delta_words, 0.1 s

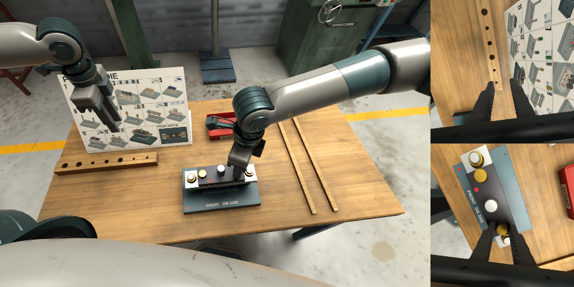R 73 539 268, 0 100 0, 38 0 93, 32. L -312 475 394, 0 100 0, -12 0 99, 34. Base. Head 12 56. Camera 683, 0 83 56, 100 0 0

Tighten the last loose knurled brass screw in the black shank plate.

R up 1 ccw 1 L right 0 tipaway 0 B500500500
